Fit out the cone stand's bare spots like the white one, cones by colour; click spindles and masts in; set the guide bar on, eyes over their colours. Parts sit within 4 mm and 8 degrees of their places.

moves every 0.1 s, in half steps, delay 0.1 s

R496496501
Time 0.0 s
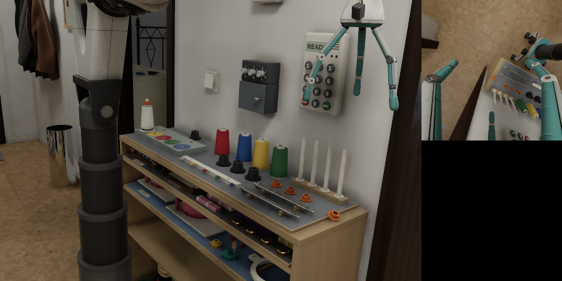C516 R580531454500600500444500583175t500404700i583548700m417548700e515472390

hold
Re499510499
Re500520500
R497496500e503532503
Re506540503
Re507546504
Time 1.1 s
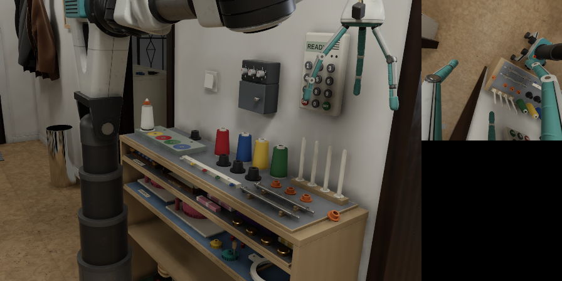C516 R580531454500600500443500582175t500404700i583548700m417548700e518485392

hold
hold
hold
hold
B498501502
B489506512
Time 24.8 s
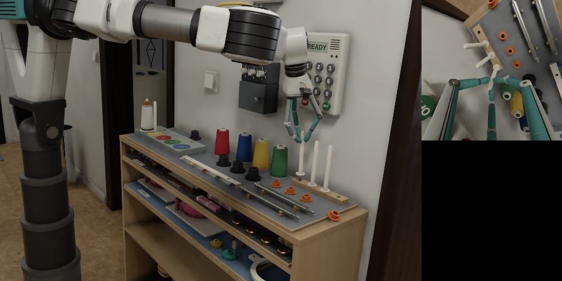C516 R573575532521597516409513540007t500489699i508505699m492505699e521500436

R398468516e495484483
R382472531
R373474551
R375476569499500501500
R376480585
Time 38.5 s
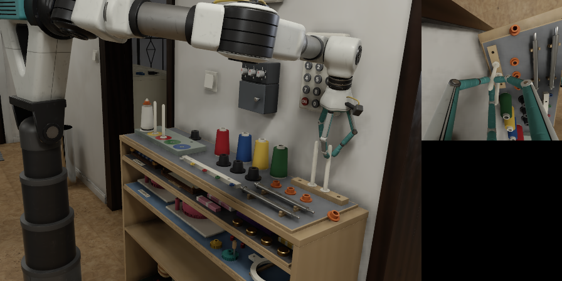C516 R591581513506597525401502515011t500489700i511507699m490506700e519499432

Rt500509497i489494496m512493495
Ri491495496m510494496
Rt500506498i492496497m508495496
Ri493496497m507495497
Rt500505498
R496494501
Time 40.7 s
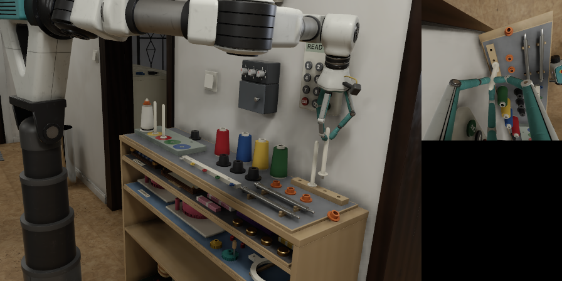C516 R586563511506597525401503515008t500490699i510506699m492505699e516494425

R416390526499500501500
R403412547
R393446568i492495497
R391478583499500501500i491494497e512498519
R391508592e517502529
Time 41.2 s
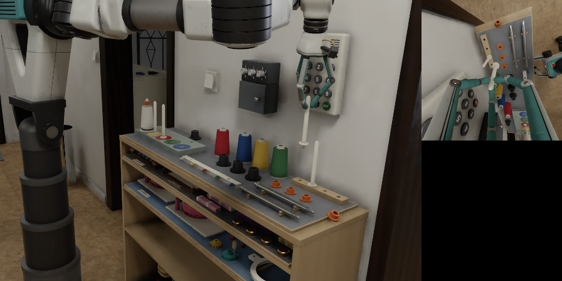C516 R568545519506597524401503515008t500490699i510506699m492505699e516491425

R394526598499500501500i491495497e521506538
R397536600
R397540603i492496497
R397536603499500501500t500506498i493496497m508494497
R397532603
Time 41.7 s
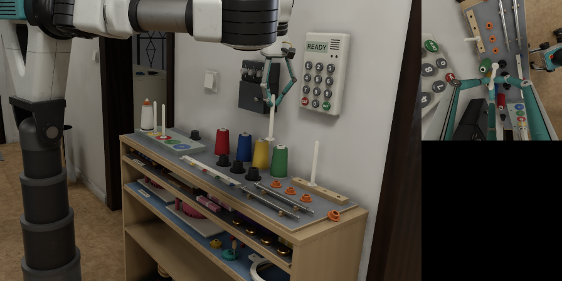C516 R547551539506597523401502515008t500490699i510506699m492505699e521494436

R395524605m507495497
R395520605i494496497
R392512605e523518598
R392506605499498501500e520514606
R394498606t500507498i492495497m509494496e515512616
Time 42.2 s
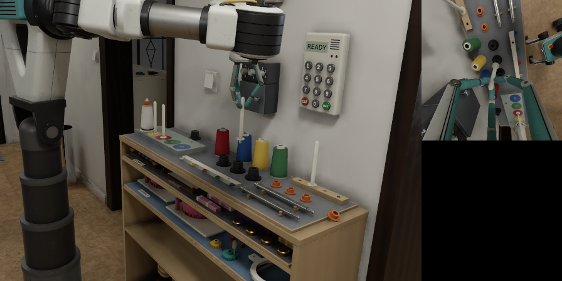C516 R526556560506597522401502515008t500490699i510506699m492505699e527499456

R394494606i491494497m510494496e510510622
R397492606
R395492605500500500500t500508497
R394496603t500507497i492495497m509494496
R394500606
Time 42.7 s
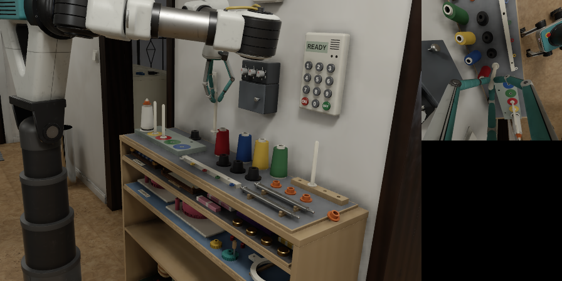C516 R505556581505598521401502514007t500490699i510505699m492505699e527501483

R394506606500500500500
R394510606t500508498i490494496m510493496
R395516605500500500500t500510497i488493495m512492495e459506624
R397520603500500500500
R401526599t500509497
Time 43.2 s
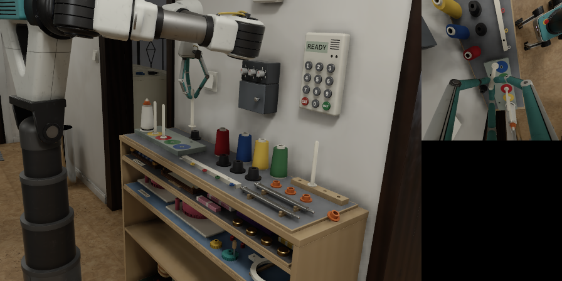C516 R484558603505598520401502515007t500490699i510505699m492505699e519503510

R408532589500500500500t500508497i490494496m511492495
R425540573m510493495
R447548549m510493496
R468548528i491495496
R484540513i490494496
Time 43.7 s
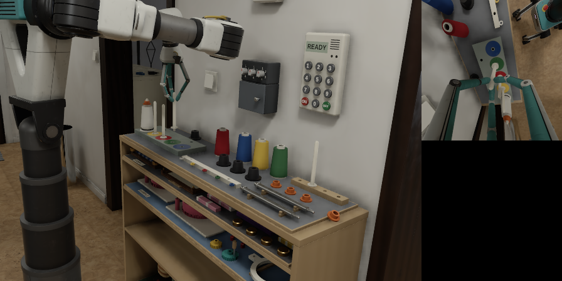C516 R469566619505598519401502515007t500490699i510505699m492505699e510507526

R493528504
R497518500
R499510499
hold
hold
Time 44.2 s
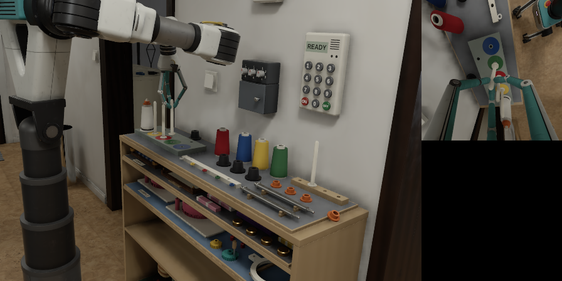C516 R468572620505598520401502515007t500490699i509506699m492505699e509509526

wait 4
R497500500
hold
hold
R497506500
R496512501
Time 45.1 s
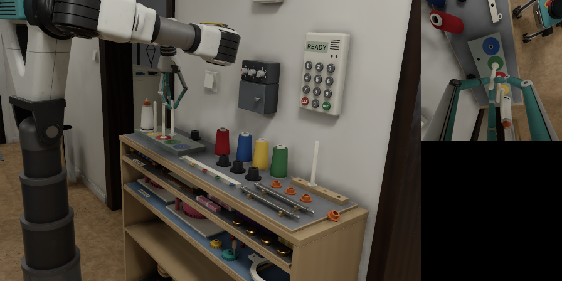C516 R468572620505598520401502515007t500490699i509506699m492505699e509510526

R496518501
R497520500
R497520500
R499520499
hold
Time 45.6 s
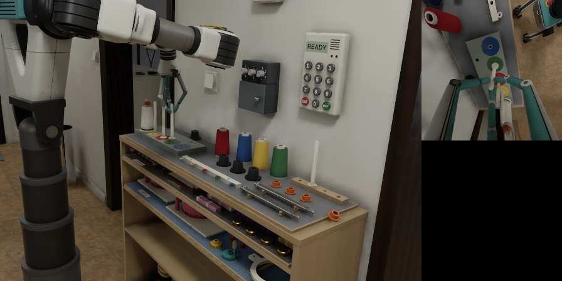C516 R468577620505598520401502515007t500490699i509506699m492505699e509512525

R497506500
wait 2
R497498500
hold
R499502501499500501500t500513496i483490493m517489492
R499508501t500519493i477486489m524485488
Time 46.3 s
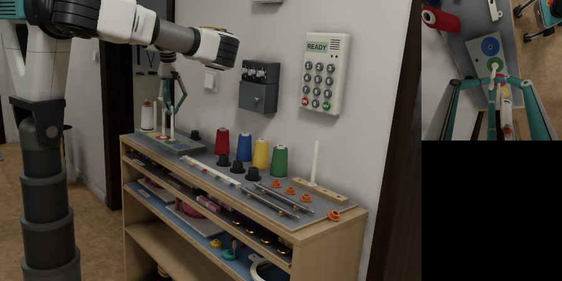C516 R468578620505598520401502515007t500491699i509506699m492505699e509513525

R499514501t500519492i476486488m525485487
R497518500t500515494i481488491m520487490
R497520500t500514495i482489492m519488491
R497524500t500515495i480488491m521486490
R497530500t500519492i476485488m526484487
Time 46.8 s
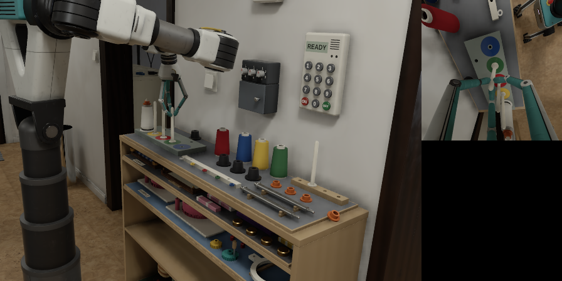C516 R468580620504598520401501515006t500491698i508505698m492504699e508514525

R499536499t500522491i473484487m529483485
R497538497t500524489i471483485m531482483
Rt500526489i470482484m534481481
R497526500i469482484
R497514500496500501500
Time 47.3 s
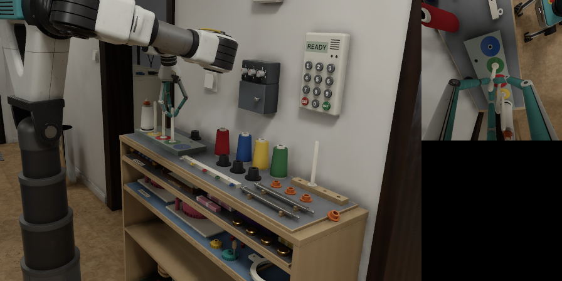C516 R468580620504598521401501515005t500491697i508505697m492504698e508515525

R497502500t500526489
R497494500
R496492499
hold
R496494499i468481483
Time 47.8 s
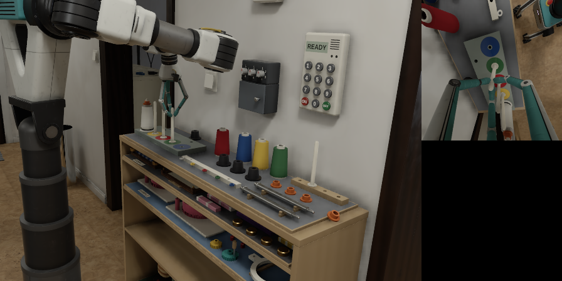C516 R468580620504598519401501515005t500491698i508505698m493504698e508514526

Rt500519493i476486489m525485488
hold
Rt500522491i472484486m529483485
Rt500518493i478487489m524486488
Rt500506498i492495497m508495497
Rt500499500i501500500m499500500
Rt500499500i501501500m499501500
R497494500t500498500i501501500m499501500
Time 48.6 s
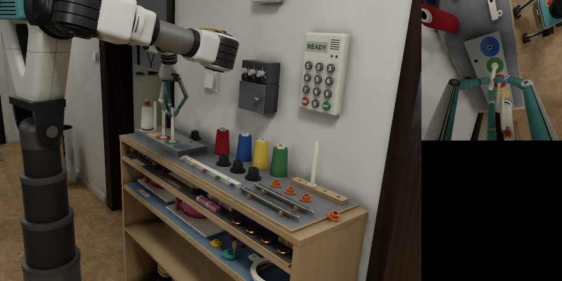C516 R468580620504598519401501515010t500489698i510506698m491505699e508514525

R497486497t500498500i501501500m499501500
R499474493t500494500i505503500m494503500
R506452480t500493501i507504501m492504500
R517436466t500494501m493504500e527462474
R543428444499502499500
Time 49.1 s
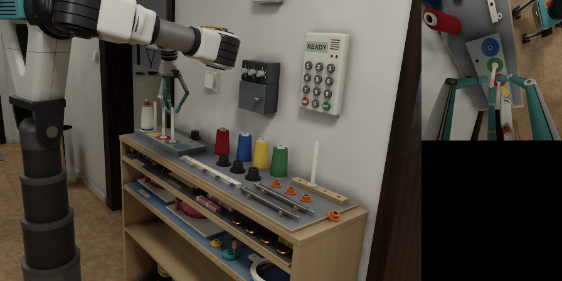C516 R469575619504598519401501515024t500482699i516510699m484509700e509512525

R566432425499504499500t500498500
R586448408500506497500
R599462401500508497500t500499500
R603476400499508496500
R606486400499508496500
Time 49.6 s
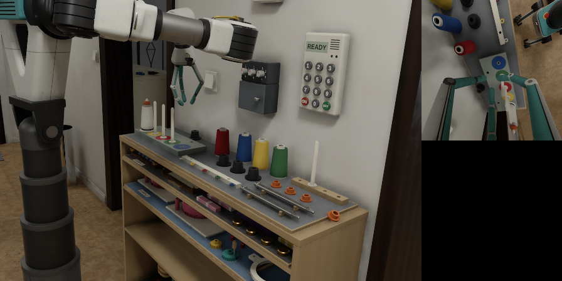C516 R487563600506598520402502519029t500479699i517510699m482510700e521505504

R606492400499508496500
R606494400499508496500
R606494397499510496500e522484370
R603492397499510496500
R602492395499510496500
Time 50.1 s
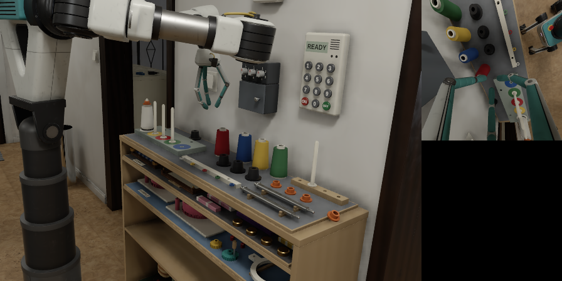C516 R510562580510598519403505525029t500479699i517510699m482510700e527503479

R600492394499508496500
R600492394499508496500
R602492395499508496500
R603492397499508496500
R605492398499510493500
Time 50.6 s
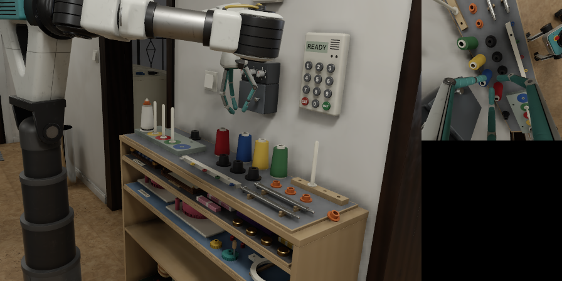C516 R531561558513597518405507530029t500479699i517510699m482510700e526500454

R607492398499510493500
R607492401500510494500e476478415
R610492401499508496500e474478419
R610494404499508496500e474482428
R612496405499508496500e475486437
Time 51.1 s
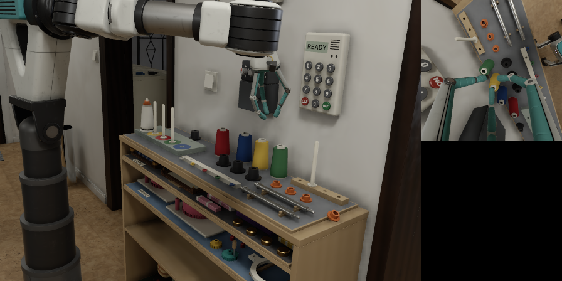C516 R555560538517597517407510536029t500479699i517510699m482510700e522496437

R610498407500508494500
R604506415499508496500
R594518425
R573532449
R553542471
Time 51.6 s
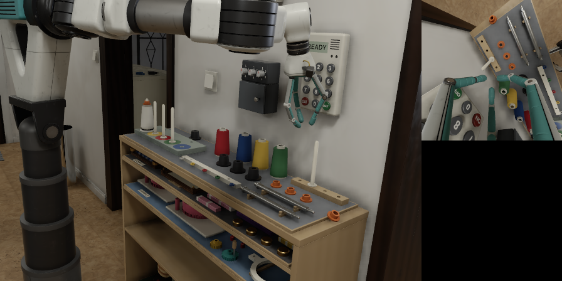C516 R576563522520597515409512540029t500479699i517510699m482510700e518495429

R530540488500500497500
R514532497
hold
hold
hold
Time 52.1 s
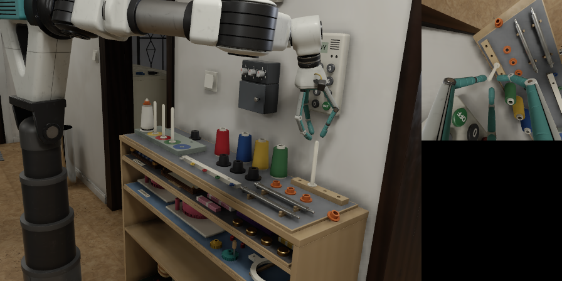C516 R581569520521597515409513540029t500479699i517510699m482510700e519496430

R496498501
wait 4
R496496501
hold
hold
R500502503
R503512506
R506528509
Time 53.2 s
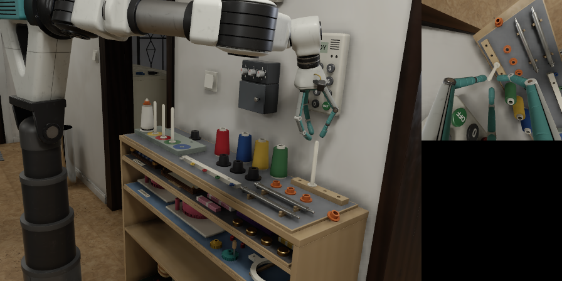C516 R581569521521597515409513540029t500479699i517510699m482510700e519496430

R510542510500502500500
R511546509
R508544509
R506532506500500500500
R500522503
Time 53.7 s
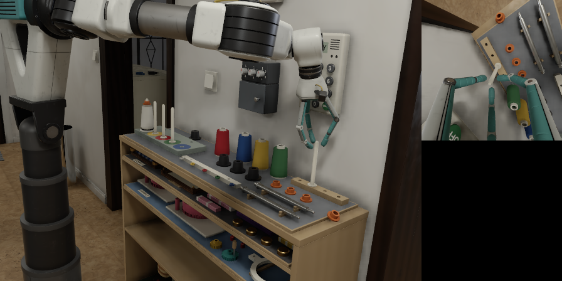C516 R583578523521597515410513541029t500479699i517510699m482510700e520499433

R500510500
hold
hold
hold
Rt500502500i498499500m503499500
Rt500508500i493496500m507496500
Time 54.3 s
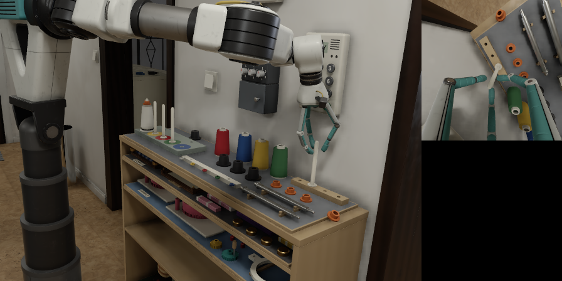C516 R584580523520597515410513541028t500480699i517510699m482510700e520500434

Rt500501500i498499500m502499500
Rt500506498i492495497m508495497
Rt500503500i498498500m503498500
Rt500503501i497498501
Rt500502502m501500502
